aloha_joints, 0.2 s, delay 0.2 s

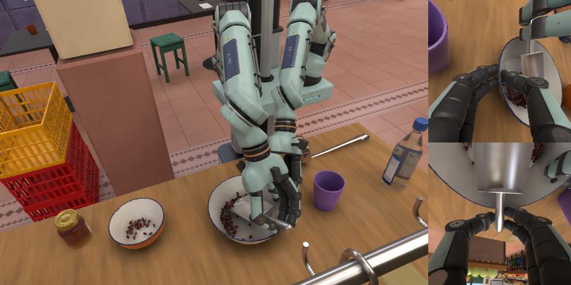R joints -4 43 -31 65 -143 -58 57, 806 -398 102, 44 12 -89, -32 95 -2, 14, tips 0 -19 176, 15 16 177, -15 19 178. L joints -56 67 -24 71 -14 16 152, 701 -335 55, 60 -38 -70, 3 -87 50, 0, tips 0 11 176, 15 -8 177, -15 -9 177. Torso joints 391. Camera 1137 -629 683, -74 20 -64, 33 94 -9
[-0.984, 1.166, -0.411, 1.245, -0.246, 0.283, 2.661, 0.00, 0.000, 0.011, 0.176, 0.015, -0.008, 0.177, -0.015, -0.009, 0.177, -0.064, 0.746, -0.537, 1.130, -2.497, -1.004, 0.994, 0.09, 0.000, -0.019, 0.176, 0.015, 0.016, 0.177, -0.015, 0.019, 0.178, 0.391]

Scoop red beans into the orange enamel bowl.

[-0.984, 1.166, -0.411, 1.247, -0.245, 0.277, 2.664, 0.00, 0.000, -0.017, 0.159, 0.015, 0.013, 0.166, -0.015, 0.012, 0.167, -0.086, 0.758, -0.585, 1.139, -2.449, -1.000, 0.964, 0.00, 0.000, 0.008, 0.164, 0.015, -0.009, 0.165, -0.015, -0.006, 0.167, 0.391]
